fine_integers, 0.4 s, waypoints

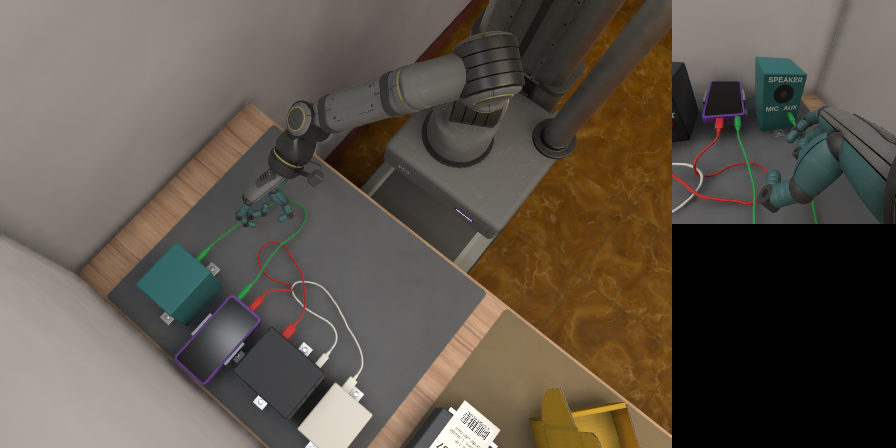R 470 -150 97, 36 45 -81, 78 -63 0, 25, tips 13 13 90, 14 65 91, 5 37 62. Base. Camera 649 143 1158, -24 -18 -96, -64 77 1
46989,-15024,9687,-24921,-11955,-7995,2487,1346,1336,9012,1362,6504,9128,474,3661,6209,0,0,0

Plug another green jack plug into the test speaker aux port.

42981,-12183,11062,-21714,-12313,-10525,2509,1294,1281,9093,1372,6426,9123,472,3660,6198,-3,1,0
